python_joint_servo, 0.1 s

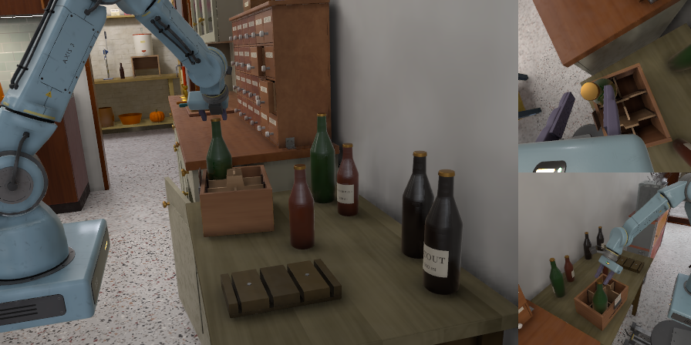R joints -18 26 17 107 51 27 83, 506 367 282, 22 66 -72, 95 -32 0, 46. Torso joints 505. Base. Camera 347 -888 467, 19 94 -27, 98 -21 -6
arm.servo_j([-0.309, 0.445, 0.300, 1.876, 0.897, 0.470, 1.451])
arm.gripper.move(0.046)
torso.move(0.505)
base.move(0.000, 0.000, 0.000)

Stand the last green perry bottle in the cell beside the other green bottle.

arm.servo_j([-0.288, 0.458, 0.267, 1.809, 0.864, 0.523, 1.466])
arm.gripper.move(0.050)
